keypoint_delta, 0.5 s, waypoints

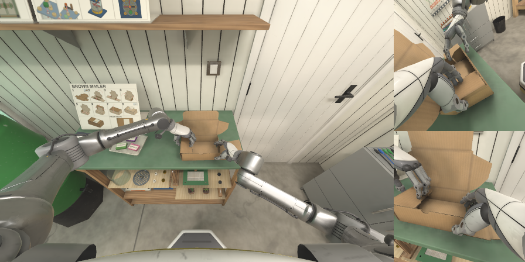R 109 645 406, -54 84 12, 7 -10 99, 70, tips 15 32 136, 25 118 131, 6 118 133, -13 124 127. L -67 624 460, 3 100 0, -100 3 -3, 47, tips 13 -17 134, 25 -81 135, 7 -81 133, -11 -82 132. Base. Head 0 48. Camera 696, 0 74 67, 100 0 0

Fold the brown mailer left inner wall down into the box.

R500502502499500493499501502t500500500i500500500m490501499r510489503 L506517500499497500468505500t501487498i499505501m500499502r500504500 B500500500
